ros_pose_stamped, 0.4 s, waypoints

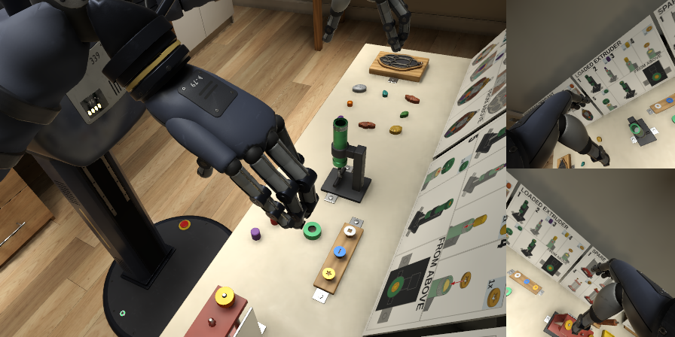R 578 -188 1194, 0 0 -100, 100 0 0, 96, tips 15 -12 123, 21 106 124, 4 106 125, -13 107 122, -28 104 102. L 578 199 1139, 0 0 -100, -100 0 0, 96, tips 15 12 123, 21 -106 124, 4 -106 125, -13 -107 122, -28 -104 102. Camera 736 -403 1489, -41 56 -72, 88 45 -15
right_pose: {position: {x: 0.5778, y: -0.1882, z: 1.1942}, orientation: {x: -0.707, y: -0.707, z: 0.000, w: 0.000}}
right_gripper: {position: 0.0960}
right_thumb: {thumb_x: 0.0149, thumb_y: -0.0120, thumb_z: 0.1231}
right_index: {index_x: 0.0211, index_y: 0.1056, index_z: 0.1242}
right_middle: {middle_x: 0.0039, middle_y: 0.1063, middle_z: 0.1253}
right_ring: {ring_x: -0.0126, ring_y: 0.1067, ring_z: 0.1216}
right_little: {little_x: -0.0282, little_y: 0.1043, little_z: 0.1022}
left_pose: {position: {x: 0.5783, y: 0.1994, z: 1.1387}, orientation: {x: 0.707, y: -0.707, z: 0.000, w: 0.000}}
left_gripper: {position: 0.0960}
left_thumb: {thumb_x: 0.0151, thumb_y: 0.0120, thumb_z: 0.1231}
left_index: {index_x: 0.0211, index_y: -0.1057, index_z: 0.1242}
left_middle: {middle_x: 0.0040, middle_y: -0.1062, middle_z: 0.1253}
left_ring: {ring_x: -0.0125, ring_y: -0.1069, ring_z: 0.1215}
left_little: {little_x: -0.0281, little_y: -0.1044, little_z: 0.1022}

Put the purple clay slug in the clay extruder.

right_pose: {position: {x: 0.5781, y: -0.1882, z: 1.1940}, orientation: {x: -0.707, y: -0.707, z: 0.000, w: 0.000}}
left_gripper: {position: 0.0845}
left_index: {index_x: 0.0171, index_y: -0.1057, index_z: 0.1242}
left_middle: {middle_x: 0.0040, middle_y: -0.0618, middle_z: 0.1103}
left_ring: {ring_x: -0.0125, ring_y: -0.0649, ring_z: 0.1155}
left_little: {little_x: -0.0261, little_y: -0.0804, little_z: 0.1092}
